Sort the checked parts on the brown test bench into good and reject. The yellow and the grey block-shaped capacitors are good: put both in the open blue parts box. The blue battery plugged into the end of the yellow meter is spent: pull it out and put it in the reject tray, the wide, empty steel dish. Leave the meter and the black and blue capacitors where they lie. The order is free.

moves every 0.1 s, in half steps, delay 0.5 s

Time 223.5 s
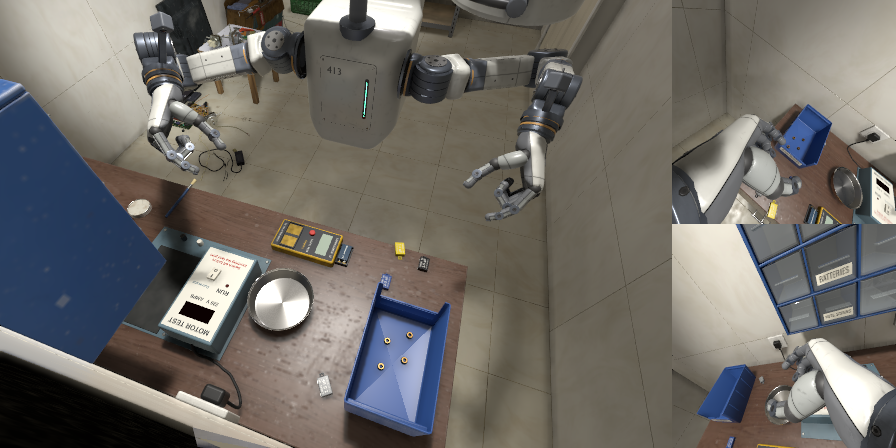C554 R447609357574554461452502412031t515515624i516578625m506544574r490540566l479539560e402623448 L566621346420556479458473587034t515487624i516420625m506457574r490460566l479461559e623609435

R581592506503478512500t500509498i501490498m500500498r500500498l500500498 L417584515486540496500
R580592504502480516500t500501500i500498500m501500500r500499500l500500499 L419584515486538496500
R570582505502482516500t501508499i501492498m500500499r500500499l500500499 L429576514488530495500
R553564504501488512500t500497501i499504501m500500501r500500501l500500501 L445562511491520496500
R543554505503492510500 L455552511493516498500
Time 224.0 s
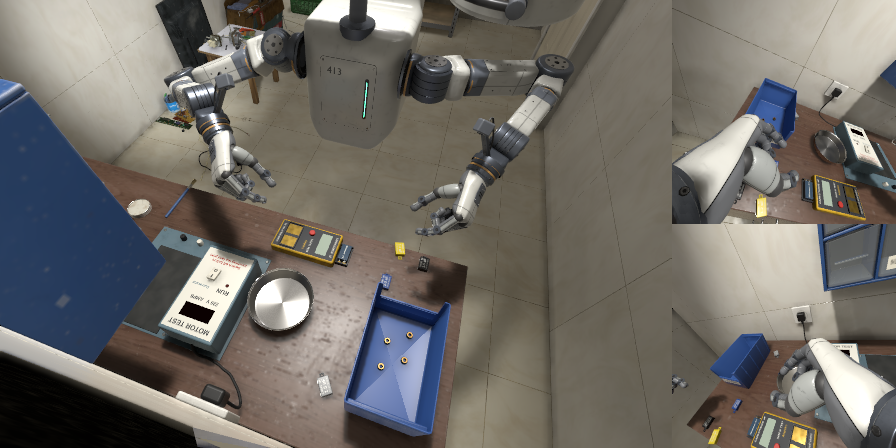C554 R468634360578559478473500404015t515526624i515568625m506544574r490540566l479539560e404632448 L544643351418557504496487599027t515482624i515423625m506457574r490460565l479461559e623611429

R538550504502492508500 L461546509495514497500
R532546501502494506500 L467540507495510497500
R523538502 L475534507498506499500
R519534503501498502500 L477530507498504501500
R519534503 L476528505
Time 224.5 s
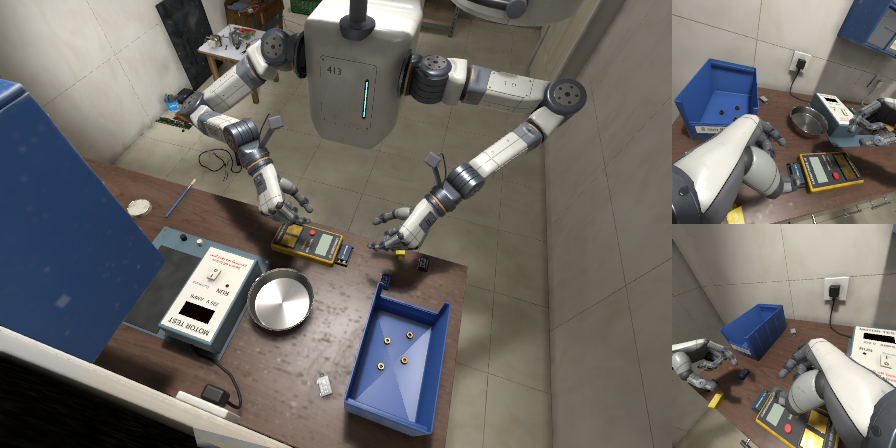C554 R487656362572569491489499401009t516530624i516563625m506544574r490540566l479539559e412645440 L525663355423561520524497597032t515485624i515421625m506457575r490460566l479461559e621612405

R517536501500498500500 L478530504499502498500
R511540501 L483534505
R504534501 L488530503500500500500e491522490
R500518500 Le495510495
L498504501
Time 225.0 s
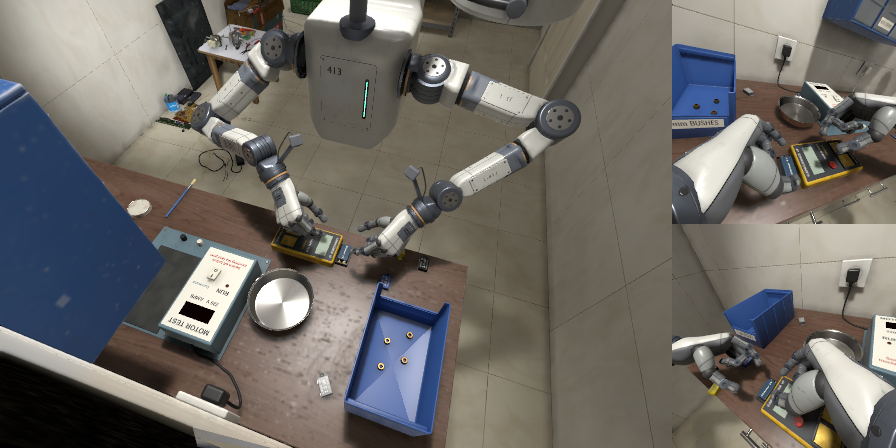C554 R494667363570572495493500400013t515527624i515566626m506544574r490540566l479539560e417652438 L517673357426562525531500595032t515485624i515421625m506457575r490460566l479461559e616616394

hold
hold
R502500499
R501504498 L499504498
R503508495 L497510497
